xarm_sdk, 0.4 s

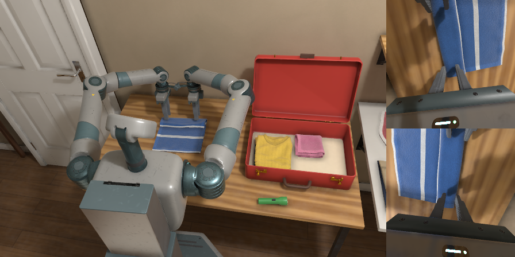R 679 -77 813, -12 0 -99, 99 -2 -12, 30. L 677 91 812, -12 0 -99, -99 3 12, 31. Base. Camera -578 -393 2050, 67 19 -72, 15 -98 -11
right.set_servo_cartesian([679.0, -77.1, 812.9, -172.8, 0.0, 88.7])
right.set_gripper_position(202)
left.set_servo_cartesian([676.5, 91.1, 812.1, 172.9, 0.0, -91.7])
left.set_gripper_position(206)
base.move(0.0, 0.0, 0.0)

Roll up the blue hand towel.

right.set_servo_cartesian([674.8, -77.4, 787.2, -170.4, 0.2, 88.7])
left.set_servo_cartesian([672.8, 91.4, 786.1, 170.2, 0.3, -91.7])
